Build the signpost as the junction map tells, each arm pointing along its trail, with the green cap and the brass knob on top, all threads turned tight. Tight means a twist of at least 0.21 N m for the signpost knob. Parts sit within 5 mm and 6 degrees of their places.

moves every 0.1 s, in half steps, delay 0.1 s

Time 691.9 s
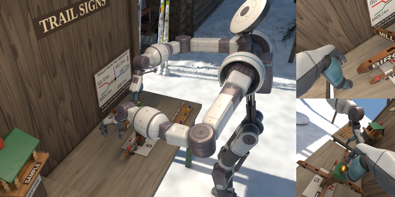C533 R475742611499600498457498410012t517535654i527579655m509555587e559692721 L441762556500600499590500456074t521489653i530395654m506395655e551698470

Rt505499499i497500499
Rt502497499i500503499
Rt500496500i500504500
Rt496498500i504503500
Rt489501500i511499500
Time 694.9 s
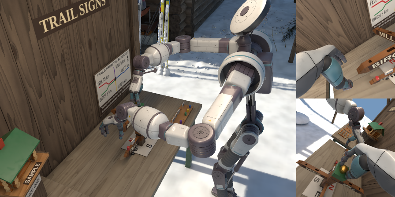C533 R475742611499600498457498410000t504543653i542572654m509555587e559692721 L441761556500600499590500456074t521489653i530395654m506395655e551698470

Rt511506500i493490497
Ri493491497
Rt512505499i493491496
Rt513506498i493491496
Rt514507498i492491496
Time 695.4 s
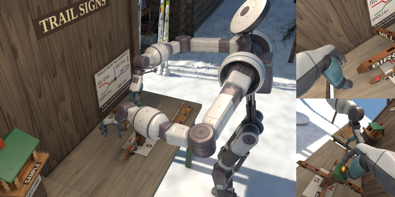C533 R475742611499600498457498410006t509539653i536575655m509555587e559692721 L441762556500600499590500456074t521489653i530395654m506395655e551698470

Rt514508498i491491496
Rt514509497i492490496
Rt513511497i494489496
Rt511513496i496488496
Rt504499499i497501499
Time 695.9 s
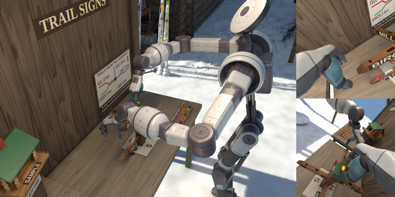C533 R475742611499600498457498410012t521535653i524580655m509555587e559692721 L441761556500600499590500456074t521489653i530395654m506395655e551698470

Rt502496500i499504500
Rt500495500i500504500
Rt495497500i505502500
Rt487502500i512498500
Rt483507500i517493500
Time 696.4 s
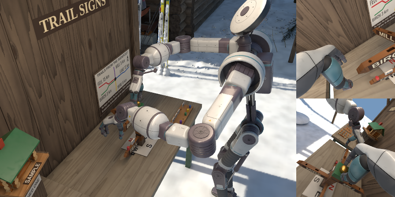C533 R475742611499600498457498410018t516530653i529583655m509555587e559692721 L441761556500600499590500456074t521489653i530395654m506395655e551698470

Rt485510500i515491500
Rt493510500i506491499
Rt503512499i497489498
Rt510513499i493487497
Rt512508499i493489497
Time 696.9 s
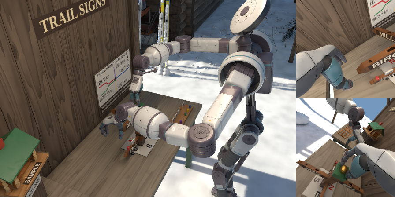C533 R475742611499600498457498410000t505543653i541572655m509555587e559692721 L441761556500600499590500456074t521489653i530395654m506395655e551698470

Rt511506500i494491497
Rt511506499i493491496
Rt512506499i493492496
Rt513507498i492491496
Rt514508498i492491496
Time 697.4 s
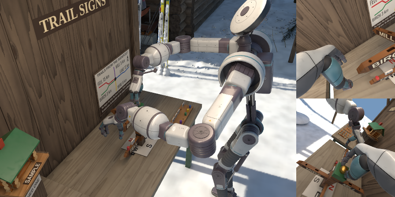C533 R475742611499600498457498410007t510538653i534577655m509555587e559692721 L441761556500600499590500456074t521489653i530395654m506395655e551698470

Rt515509497i492490496
Rt514511497i493489496
Rt512512496i495488496
Rt505499499i496500499
Rt503497500i499503500
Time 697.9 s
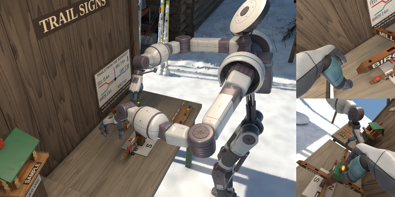C533 R475742611499600498457498410014t521533653i523580655m509555587e559692721 L441762556500600499590500456074t521489653i530395654m506395655e551698470

Rt501495500i500504500
Rt498497500i503503500
Rt490500500i509500500
Rt484505500i516495500
Rt483509500i516491500
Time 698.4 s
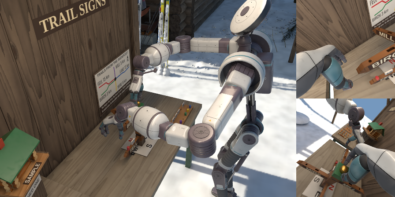C533 R475742611499600498457498410015t509533654i536581655m509555587e559692721 L441761556500600499590500456074t521489653i530395654m506395655e551698470

Rt490510499i510491499
Rt500511499i501490498
Rt507513499i494488497
Rt510512499i492487497
Rt510507500i493490497
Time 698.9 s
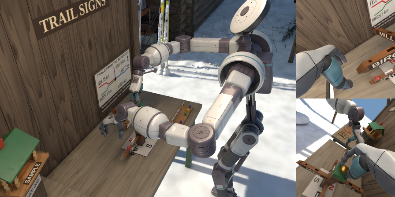C533 R475742611499600498457498410000t505543653i541572654m509555587e559692721 L441761556500600499590500456074t521489653i530395654m506395655e551698470

Rt511506500i494491497
Rt512506499i493491496
Rt513506498i493491496
Rt514507498i492491496
Rt514508497i492490496
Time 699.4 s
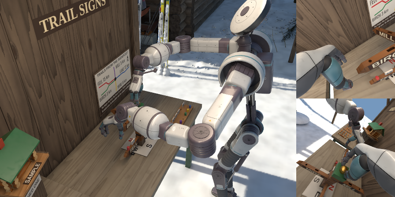C533 R475742611499600498457498410007t511538653i535577655m509555587e559692721 L441762556500600499590500456074t521489653i530395654m506395655e551698470

Rt514510497i492489496
Rt512512497i494488496
Ri496488496
Rt503498499i497502499
Rt501495499i499505499
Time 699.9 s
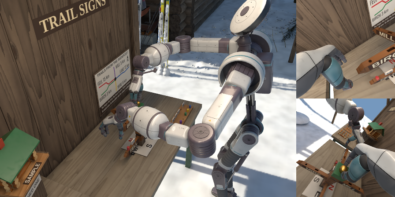C533 R475742611499600498457498410014t521534653i523581655m509555587e559692721 L441762556500600499590500456074t521489653i530395654m506395655e551698470

Rt499495500i501504500
Rt494498500i507502500
Rt486503500i513497500
Rt483508500i517492500
Rt486510500i513490500
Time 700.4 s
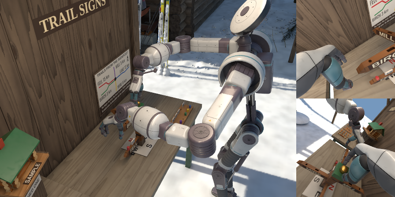C533 R475742611499600498457498410012t506535653i539579655m509555587e559692721 L441761556500600499590500456074t521489653i530395654m506395655e551698470

Rt496510500i505490500
Rt505512499i496489498
Rt510513499i492487497
Rt511507500i493490497
Ri494491497
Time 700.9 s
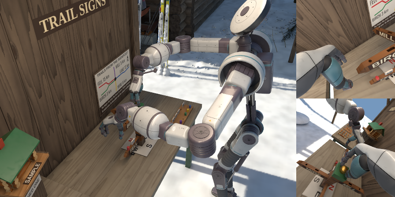C533 R475742611499600498457498410000t505543653i540572655m509555587e559692721 L441761556500600499590500456074t521489653i530395654m506395655e551698470

Rt512506499i494492496
Rt513506499i493492496
Rt514506498i492491496
Rt514507497i492491495
Rt514509497i492490496
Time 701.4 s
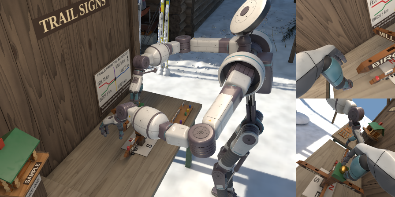C533 R475742611499600498457498410008t512538653i533577655m509555587e559692721 L441762556500600499590500456074t521489653i530395654m506395655e551698470

Rt513511497i493489496
Rt512512497
Rt506498500i496501500
Rt504496500i498504500
Rt503495500i499505500
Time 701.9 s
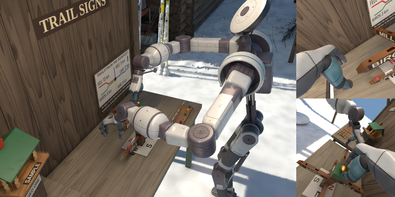C533 R475742611499600498457498410016t521532653i524582655m509555587e559692721 L441761556500600499590500456074t521489653i530395654m506395655e551698470

Rt497497500i504503500
Rt489501500i511499500
Rt483506500i516494500
Rt483510500i515491500
Rt491510499i508491499
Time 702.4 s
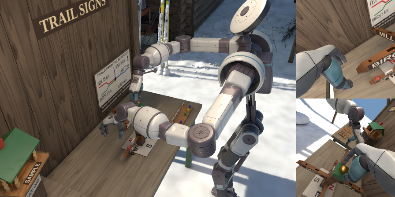C533 R475742611499600498457498410011t505535654i540579655m509555587e559692721 L441761556500600499590500456074t521489653i530395654m506395655e551698470

Rt502511499i500489498
Rt510513499i494487497
Rt510511499i492487497
Rt510506500i493491497
Rt511505499
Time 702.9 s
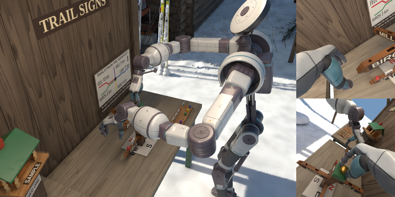C533 R475742611499600498457498410000t505544653i540572655m509555587e559692721 L441761556500600499590500456074t521489653i530395654m506395655e551698470

Rt512505499i493492496
Rt514505498i492492496
Rt515506498i492492496
R500500502500500500500t515508498i492491496
Rt515510497i493490496
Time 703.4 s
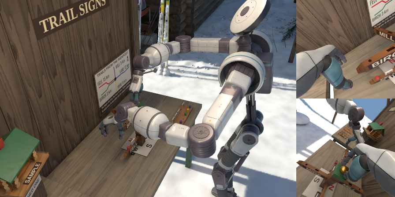C533 R475742611499600498457498410008t512538653i532577655m509555587e559692721 L441761556500600499590500456074t521489653i530395654m506395655e551698470

Rt514511497i494489496
Ri496488496
Rt507507498i498492497
Rt505499500i499501499
Rt505494500i500506500
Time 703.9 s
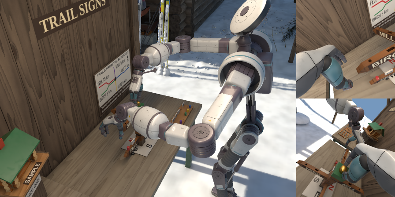C533 R475742611499600498457498410013t519534653i524580654m509555587e559692721 L441762556500600499590500456074t521489653i530395654m506395655e551698470

hold
Rt502496500
hold
hold
R500502500
Rt500501500i499501500m500499503
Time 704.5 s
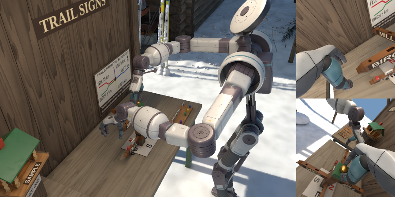C533 R475742611499600498457498410020t522530653i524584654m509555587e559692721 L441761556500600499590500456074t521489653i530395654m506395655e551698470

Rt499501500m500499506
hold
R500496500t500496500i499505500
R500492500t500494500i499506500e498488500
R500486500
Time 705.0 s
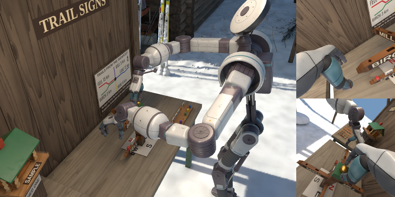C533 R475742611499600498457498410024t522527653i523589654m509554593e559692722 L441761556500600499590500456074t521489653i530395654m506395655e551698470

R500482500
R500482500
R500480500
R500484500
hold
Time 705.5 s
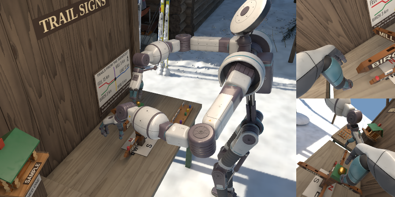C533 R475737611499600498457498410027t521525653i522591654m509554593e558689722 L441761556500600499590500456074t521489653i530395654m506395655e551698470

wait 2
Rt500499501i500502501m499500501
Rt500491502i501512502m499501514
Rt500478502i502520502m498514539
Rt500470500i505528500m497550557
Rt500471497i507526497m498566546
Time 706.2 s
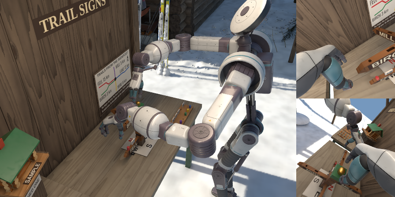C533 R475737611499600498457498410065t521505655i524612657m507568633e558689722 L441761556500600499590500456074t521489653i530395654m506395655e551698470

Ri506518496m499554521
Rm500529502
Ri501506498m500515499
hold
hold
